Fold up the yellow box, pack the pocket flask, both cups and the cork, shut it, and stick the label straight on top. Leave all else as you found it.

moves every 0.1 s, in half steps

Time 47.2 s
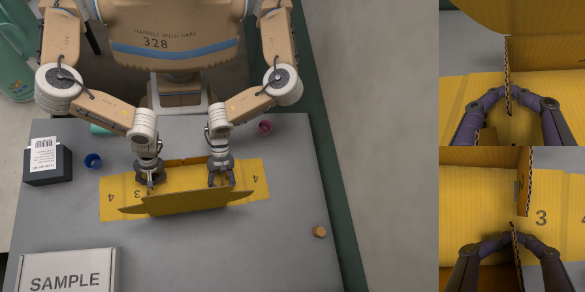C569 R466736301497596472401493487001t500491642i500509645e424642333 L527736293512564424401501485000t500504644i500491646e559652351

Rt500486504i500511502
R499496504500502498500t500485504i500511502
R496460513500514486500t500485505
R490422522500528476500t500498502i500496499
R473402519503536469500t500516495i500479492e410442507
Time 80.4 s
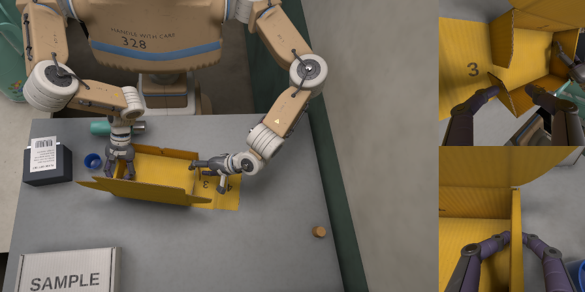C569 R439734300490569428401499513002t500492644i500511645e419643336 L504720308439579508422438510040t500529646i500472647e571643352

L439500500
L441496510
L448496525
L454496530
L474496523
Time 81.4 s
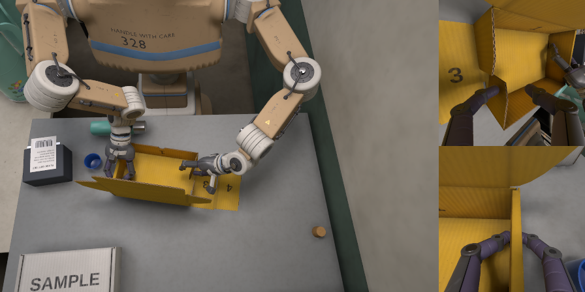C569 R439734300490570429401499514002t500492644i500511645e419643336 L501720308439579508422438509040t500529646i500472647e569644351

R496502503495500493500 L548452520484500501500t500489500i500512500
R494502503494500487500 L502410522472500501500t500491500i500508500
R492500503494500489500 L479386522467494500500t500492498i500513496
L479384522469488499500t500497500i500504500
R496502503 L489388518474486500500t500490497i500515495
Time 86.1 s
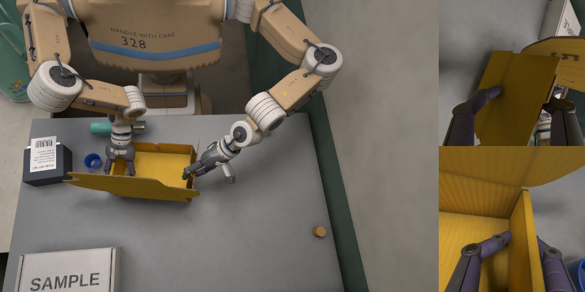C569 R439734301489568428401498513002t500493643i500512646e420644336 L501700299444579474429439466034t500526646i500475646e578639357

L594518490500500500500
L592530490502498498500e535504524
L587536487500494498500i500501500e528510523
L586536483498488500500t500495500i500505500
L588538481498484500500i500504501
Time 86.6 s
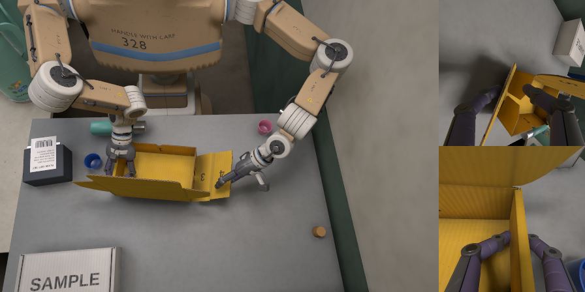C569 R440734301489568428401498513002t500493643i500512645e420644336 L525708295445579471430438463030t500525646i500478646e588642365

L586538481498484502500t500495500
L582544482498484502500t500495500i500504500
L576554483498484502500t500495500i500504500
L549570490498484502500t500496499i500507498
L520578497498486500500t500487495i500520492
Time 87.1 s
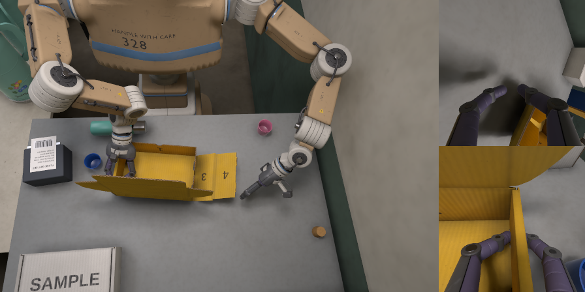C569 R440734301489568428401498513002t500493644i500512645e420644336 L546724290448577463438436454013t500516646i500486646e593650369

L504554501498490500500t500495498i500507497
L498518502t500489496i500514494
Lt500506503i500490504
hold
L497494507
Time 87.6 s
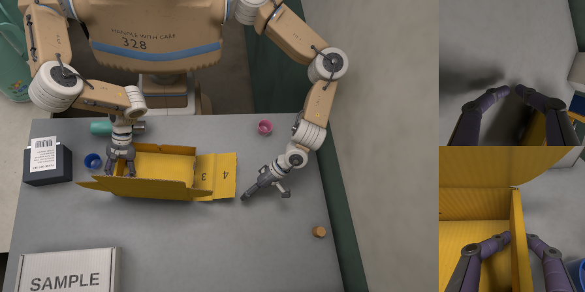C569 R440734301489568428401498513002t500493644i500512645e420644336 L546729290449577460440436452010t500514646i500488645e593654369

L489482530500492500500
L478470550500488498500t500504500i500495501
L461464545497494496500
L447462523495504497500t500506500i500494500
L441458508491514493500t500506500i500494500
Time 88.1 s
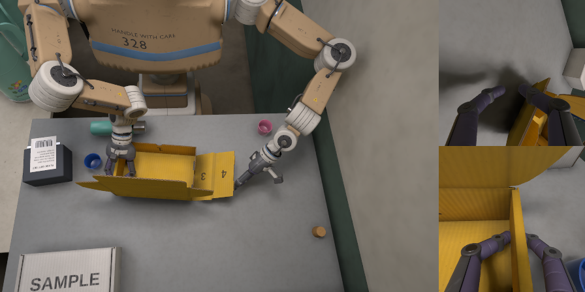C569 R440734301489568428401498513002t500493644i500512645e420644336 L538722298452577457440436453022t500520646i500481646e597652375

L438456505486522488500t500506500i500494500
L436470503482528487500t500508500i500494500
L433486501479534485500t500508500i500494500
L433496497477538486500t500510500i500494500
Rt500525484i500457468 L436498495476538488500t500509500i500494500e473498470
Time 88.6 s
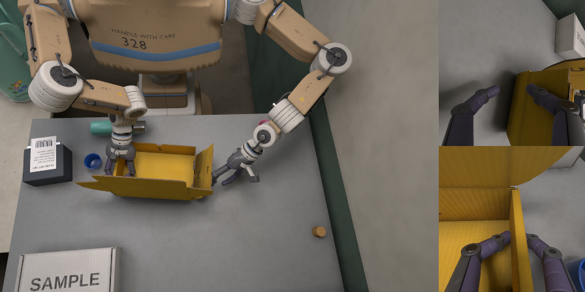C569 R440734301489568428401498513002t500493644i500512645e420644336 L521717298449575457423438485043t500532646i500472646e592650369

L438500494476538488500t500508500i500494500
L438498494478538488500t500508499i500494500
L436498493478538488500t500506500
L439494490478536488500i500497500
L440496496479526485500
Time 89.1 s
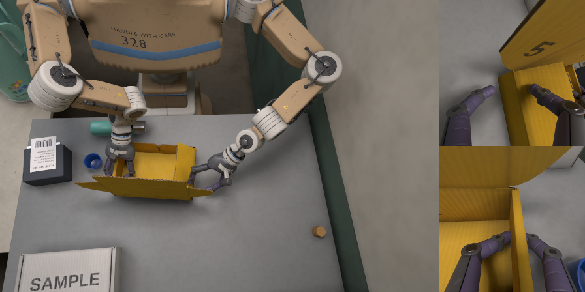C569 R439734300488568428401497513002t500493643i500512645e420644336 L505717295443572460418448524053t500536645i500466646e584649361

L443500502483512485500
L454506506488498478500
L467512508493488469500t500502501
L477516510494482463500t500500501
L486518511495476460500t500497500i500502500
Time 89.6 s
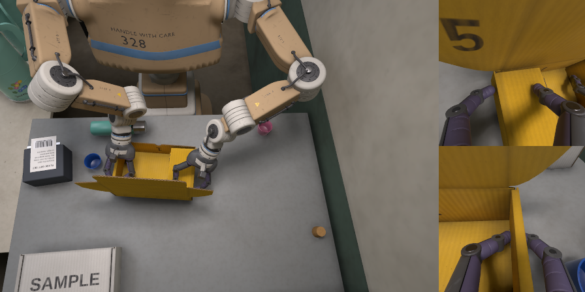C569 R439734300488568428401497514002t500493644i500512645e420644336 L496720296465580451407472523058t500540646i500465646e571646352

L492526510497474460500t500496500
L495532509497472460500t500490500i500505500
L499534508498476464500t500495500i500505500
L505534507499480470500t500500499i500505500
L509538505499480472500t500495499i500509498
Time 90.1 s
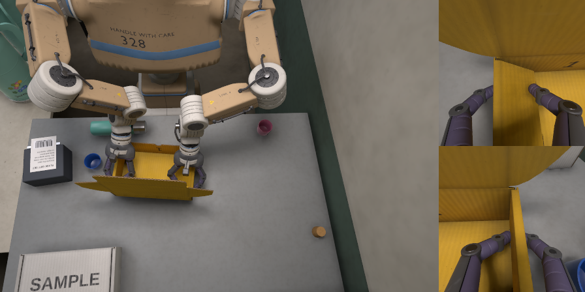C569 R439734301488568428401497514002t500493644i500512645e420644336 L497729298500584446400502504048t500535646i500471646e546645345

L507538505497480472500i500507498
L505520503497488482500t500492500i500506499
L503506504499496492500t500494500i500505500
Lt500494499i500507499
Lt500493499i500509498
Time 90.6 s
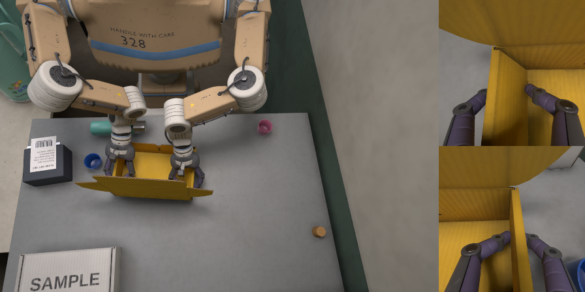C569 R439734300488568428401497514002t500493644i500512645e420644336 L498733298513583445401513497034t500528646i500477645e534648344

L500496500500508500500t500492498i500510497
L498494498502516500500t500491498i500511497
L500494500501514504500t500492498i500513496
L500496502499506508500t500493499i500515496
L502496502500502514500t500493499i500517495
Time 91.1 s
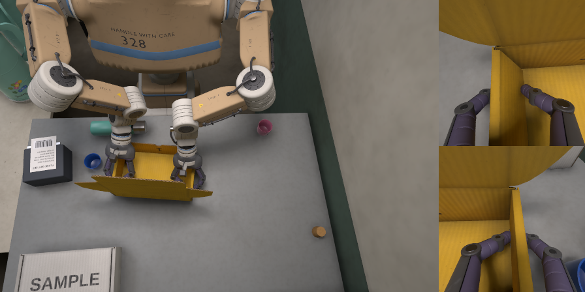C569 R439734300488568428401497514002t500493644i500512645e420644336 L498733298506583445401511505025t500522645i500480645e539647344

Rt500524485i500457467 L504496501501500520500t500492498i500517494
L506496501502500524500t500490497i500519494
L506496501500500524500t500488496i500519493
L509494503500500526500t500487496i500519493
L509494503500500526500t500486495i500519492
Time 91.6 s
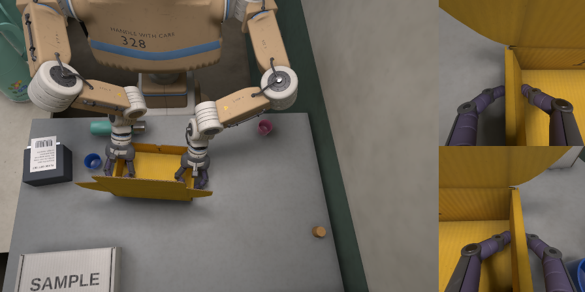C569 R439734300488568428401497514002t500493644i500512645e420644336 L500732298489583446401490505020t500521645i500484644e554648346

L508496501500500524500i500519493
L508496501501500520500t500483494i500520492
L506496501500500514500t500482493i500521491
Lt500480492
L500498502t500479492i500521491
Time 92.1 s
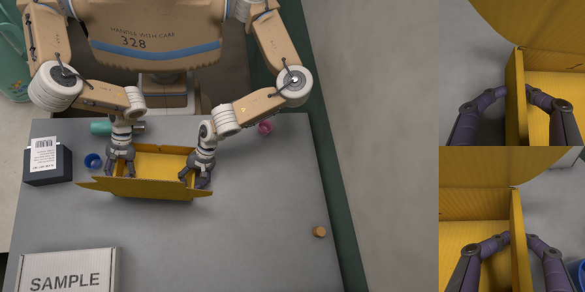C569 R439734300488568428401498514002t500493644i500512645e420644336 L501732297477581446403476505019t500522646i500487644e565651350

Lt500478491i500522490
Lt500477490i500523489
Li500524489
L500496502500500500500t500477490i500525488
Lt500478490i500526487
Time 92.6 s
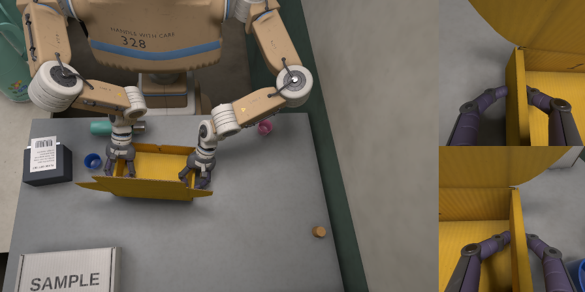C569 R439734300488568428401498514002t500493644i500512645e420644336 L501732297477581446403476505013t500518645i500488644e565651350

Lt500490496i500512495
Lt500502500i500499500
L494500503500500486500
L488504502498500466500
L484506501497500450500i500501500
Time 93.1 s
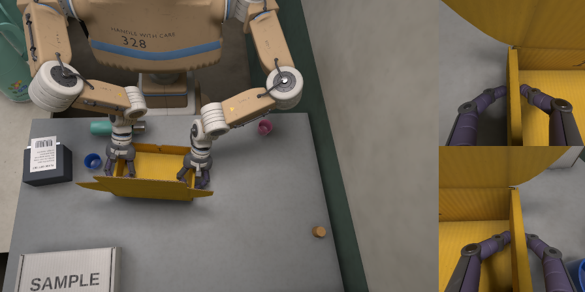C569 R439734300488568428401497514002t500493644i500512645e420644336 L501733297486583446401487505017t500520645i500486644e558649347

L484506503498500443500i500499501
L488502502499500458500t500490497i500514496
L492498503498500478500t500479491i500530485
Lt500472485i500542473
Li500541472
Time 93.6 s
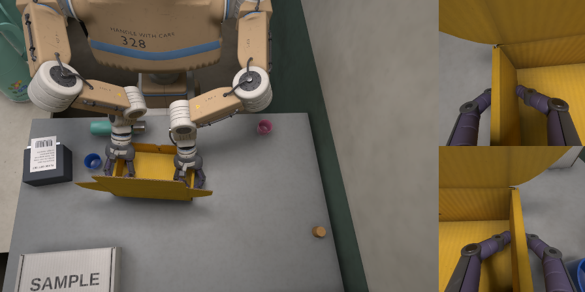C569 R439734300488568428401497514002t500493644i500512645e420644336 L500734297511583445401516505003t500509641i500489643e537648344

L494494503501500508500t500476487i500541473
L489488504502500522500t500480489
L492488503502500532500i500539473e566494505
L498490502502500536500
L503492504501502540500
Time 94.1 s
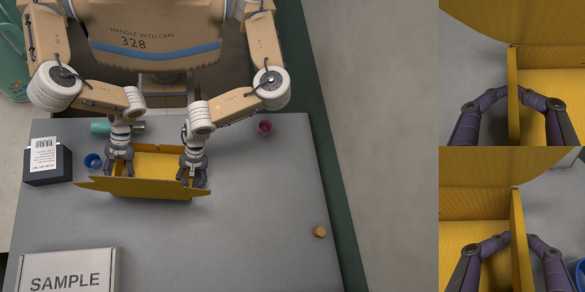C569 R438734300488568428401497514002t500493643i500512645e420644336 L500733297493584446400494504003t500509642i500490643e550647345

L507494503501502542500
L507494503502500534500
Lt500477486i500537475
L496494501499500506500
hold
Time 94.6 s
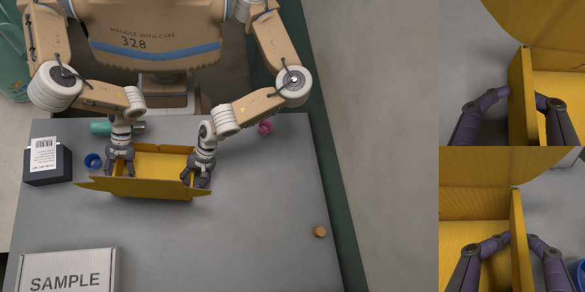C569 R439734300489568428401498513002t500493644i500512645e420644336 L501732297478582447403477505003t500511644i500491643e564650349

hold
L496496503500500500500
L494498503492500489500
L493500505486498476500
L491502506482496469500
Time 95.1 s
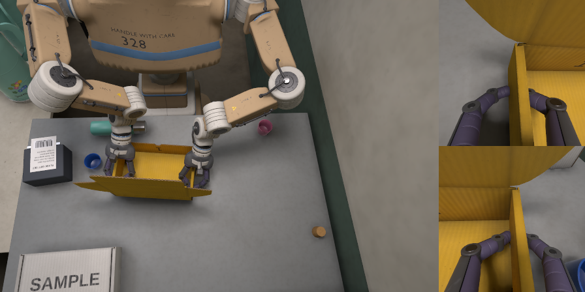C569 R439734300488568428401498513002t500493644i500512645e420644336 L501733298485580442401485505003t500511643i500492643e560650348

L491502506484496468500
L492500503488498480500
L494496503
hold
hold
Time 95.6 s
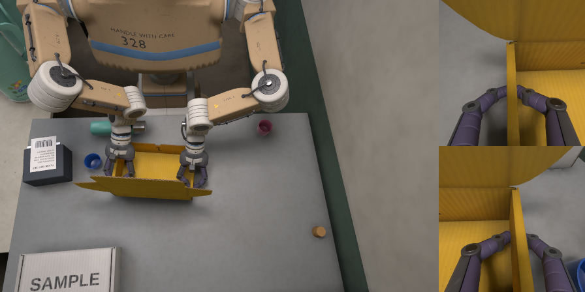C569 R439734300488568428401497513002t500493644i500512645e420644336 L501733298497577436400500504003t500510643i500491643e549650345

L496500503497498496500t500479488i500534478
L494504503493498495500t500484492i500527485
L494510503489498498500t500489495i500521490
L494514503490498500500t500492497i500517492
L497516505490500500500t500495498i500515494
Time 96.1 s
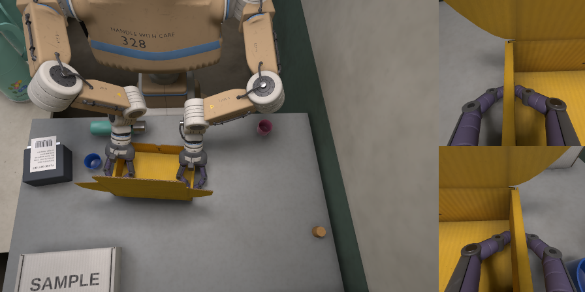C569 R439734300488568428401497514002t500493644i500512645e420644336 L501734298500573431400502502004t500510643i500490644e547653345

L497522505490500500500t500496499i500511496
L497524505490500500500t500499500i500504499
Rt500524486i500456466 L497524505490502500500t500500499i500501500
L499526506
L499526506
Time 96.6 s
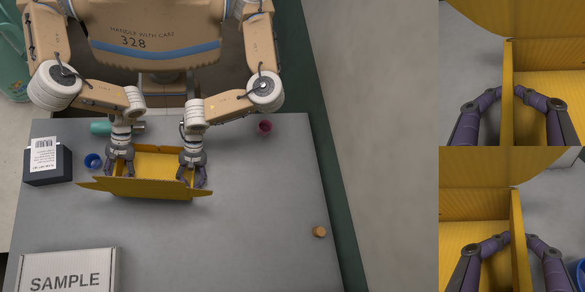C569 R439734301488568428401497514002t500493644i500512645e420644336 L500735298499573432400501503007t500511643i500487645e547653345

L499524504486500498500t500499500
hold
Lt500506503i500501500
Lt500503502i500505499
R500500502506498497500 L501522504487500498500t500499500i500510496
R494494501528492495500 L500506500510502500500t500495498i500511496
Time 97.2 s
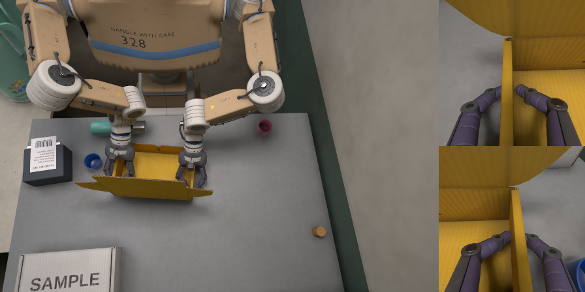C569 R439734301489569429401498513002t500493644i500512645e419644336 L500735298499574433400501503009t500513645i500487646e547653345

R494488501547486492500 L501490496533506500500t500495498i500512496
R505488505537496490500 L504484479522514500500t500496499
R515490514515510493500t500520489i500465477 L510484474506518501500t500497499i500507498
R515494516t500507497i500487494 L509492484496514501500t500499499i500502499
R510494508500504500500t500499500i500501500 L505494495496506501500t500501500i500499500
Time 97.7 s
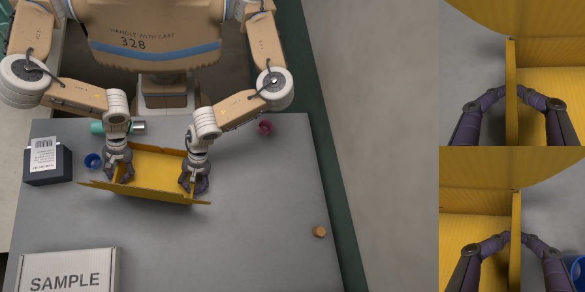C569 R440733302493584446401500513003t500492645i500511645e408637334 L502734294493584447401500513006t500512644i500489646e552648346

Rt500497500i500503500 Lt500503500i500497500
Rt500496500i500504500 Lt500502500i500498499
hold
Lt500499500
Rt500497500
R498496502t500496501 L500496502t500501501i500498501
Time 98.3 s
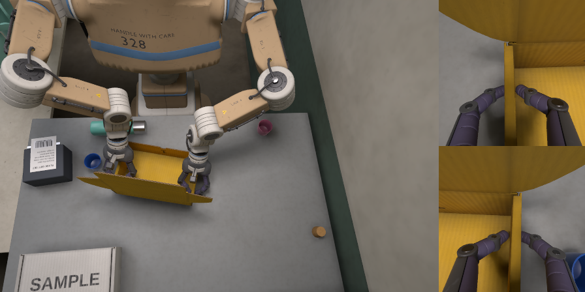C569 R440733302493584446401500513013t500487645i500516646e408637334 L502734294492584446401500514010t500514644i500487645e553648346

R499488504t500496501i500501501 L501486504t500503501i500497501
R499474506t500494501i500504501 L501472506t500507501i500493501
R500450512502500500500i500504501 L500448512504500499500t500506501i500494501
R499430520506500499500t500496500 L501426518506500499500
R502422522508500499500i500502500 L501414520508500499500t500502501
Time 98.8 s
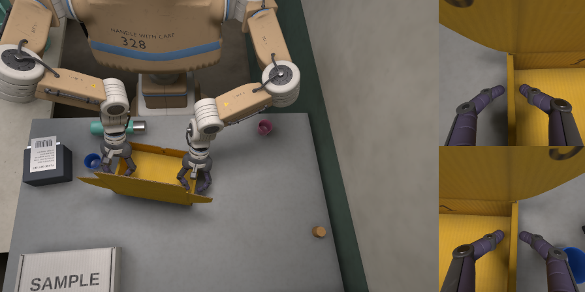C569 R440725304493585447401500513023t500480646i500519647e406629335 L502726295492585447401500514023t500520645i500481646e554641346

R501428520506500499500e487436518 L501420520508500499500
R500454512504502499500e499454516 L502450514
R501482506 L501482506
hold
hold
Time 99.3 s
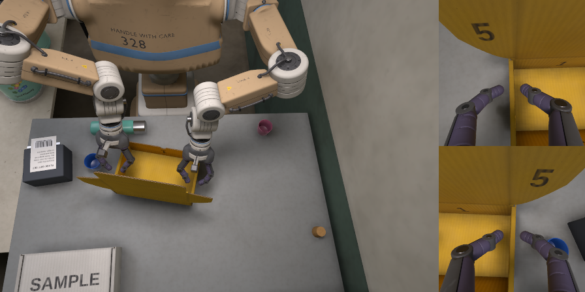C569 R441713307493587450401500514026t500479646i500521647e405620338 L502713298493587450401500514025t500521646i500480646e555634347

hold
hold
L501498504
hold
hold
L500498502
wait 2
R464482512510506498500t500488500i500512500 L540488495t500512500i500488500
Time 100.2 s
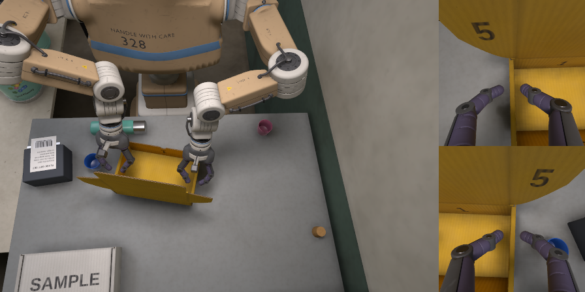C569 R441714307493587450401500514026t500479646i500521647e405620338 L503714298493587451401500514025t500521646i500480646e555634347

R429468522520512497500 L581478488500498500500t500514500i500485500
R413460527525516494500 L599476487496490499500
R415460527527520493500 L597482485493482497500
R413460527526518496500 L598490481491478495500
R421464526520514497500 L596498479491478495500
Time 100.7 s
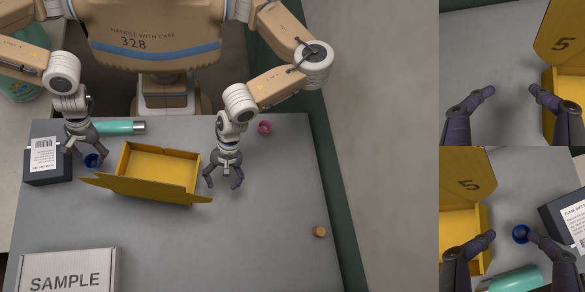C569 R423706313492594468404501527049t500467646i500532647e380613343 L524710294498585447400501505053t500535646i500465646e572633354

R450476517512508498500 L598506477489476496500e538506522
R481488507 L597510475489476496500
L599512473489476498500
L595514473489478498500
L593512474487480496500
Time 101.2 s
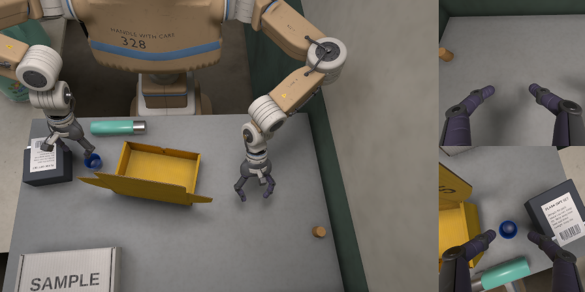C569 R414702315492597475405500531049t500467646i500533647e373612346 L550712287512580441401503484054t500535646i500465646e581636360

L595514475485480496500
L593512476486480498500
L595512473486478498500
L595512473486478498500
L591512474486480498500
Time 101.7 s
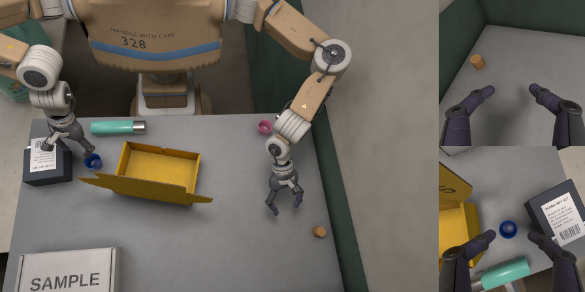C569 R414702315492597475405500531049t500467646i500533647e373612346 L579717278527572436407502463054t500535646i500465646e588642365

L593512474487484498500
L593512474491490497500
L593512474
L585508475
L554504485498500500500
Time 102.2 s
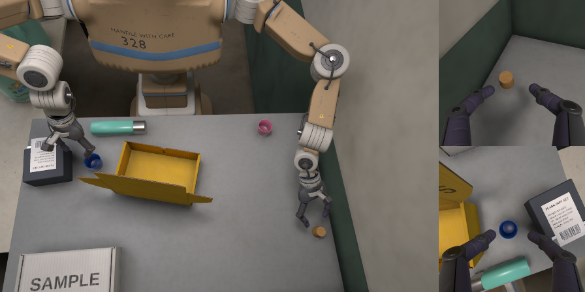C569 R414702315492597475405500531049t500467646i500533647e373612346 L604721270533568434411500455054t500535646i500465646e590648366

hold
L496496503
hold
hold
hold
R498500502 L496496501
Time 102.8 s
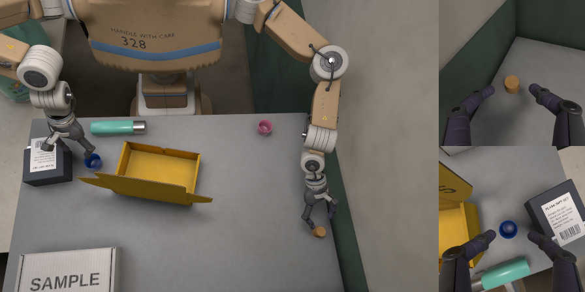C569 R414702315492597475405500531049t500467646i500533647e373612346 L606721269533567434411500455054t500535646i500465646e590648366

hold
hold
hold
L507536483
L518572462
R498498500 L516568465
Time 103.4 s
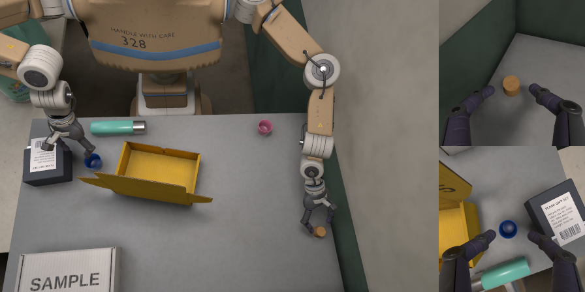C569 R414702316492597475405500531049t500467646i500533647e373613346 L608729265533568434411500455054t500535646i500465646e584655362

L507538481
L501512494
hold
R498498502
Lt500494500i500506500
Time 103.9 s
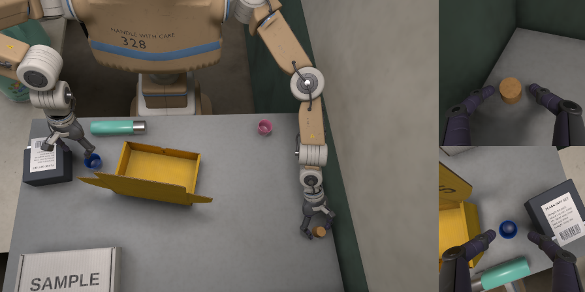C569 R414702316492597475405500531049t500467646i500533647e373612346 L609734262533567434411500455054t500535646i500465646e579661359

Lt500488500i500512500
Lt500488500i500512500
Lt500487500i500512500
Lt500494500i500512500
Lt500498499i500503499
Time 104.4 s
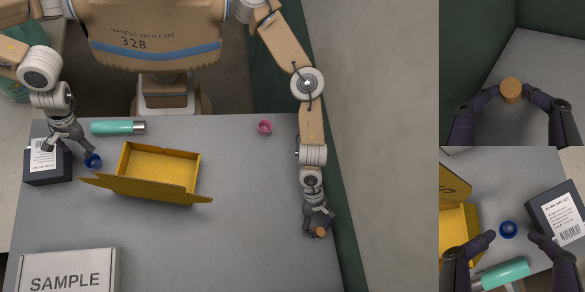C569 R414702315492597475405500531049t500467646i500533647e373613346 L609734262533567434411500455030t500522647i500476648e579661358

Lt500494497i500509496
Lt500489495i500514494
L499494504t500488495i500516494
L499482504t500488496i500517495
L499466504
